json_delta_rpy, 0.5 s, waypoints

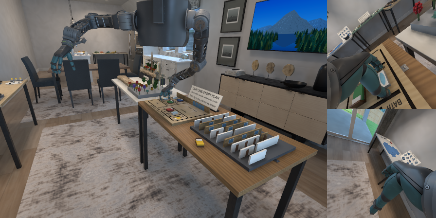R 391 -471 1207, 0 0 -100, 100 -1 0, 96, tips 15 -12 123, 21 106 124, 4 106 125, -13 107 122. L -312 -54 857, 0 0 -100, -66 75 0, 68, tips 15 -6 124, 23 -89 125, 6 -89 125, -10 -40 65. Base. Camera 1198 328 1366, -90 -24 -37, -26 97 2

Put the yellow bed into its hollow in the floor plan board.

{"right": {"position": {"x": -0.2, "y": -0.2, "z": 0.1}}, "left": {"position": {"x": 17.9, "y": 9.2, "z": 68.5}, "grip": 0.69, "thumb": {"thumb_x": 0.0, "thumb_y": 0.2, "thumb_z": 0.0}, "index": {"index_x": 0.0, "index_y": 1.9, "index_z": 0.7}, "middle": {"middle_x": 0.0, "middle_y": 0.9, "middle_z": 0.0}, "ring": {"ring_x": 0.0, "ring_y": -0.5, "ring_z": 1.2}}, "base": {"forward": 0.2, "left": -0.2, "turn_left": 0.0}}
